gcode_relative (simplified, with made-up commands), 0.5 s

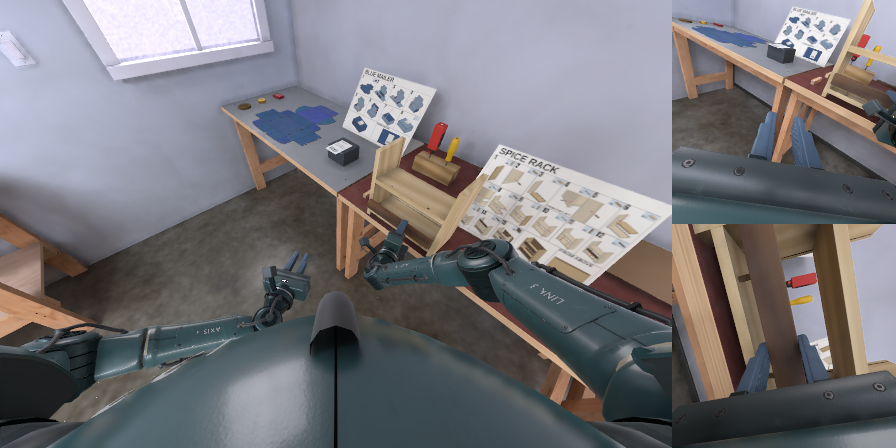R 592 -223 859, 86 -51 -1, 1 0 100, 34. L 464 102 878, 95 -24 -19, -25 -97 0, 20. Base. Head 0 49. Camera 108 0 1431, 66 0 -75, 0 -100 0

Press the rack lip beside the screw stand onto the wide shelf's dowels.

T1 G91 G1 X1.6 Y-5.4 Z1.4 A0.7 B0.6 C-4.0 S0.0
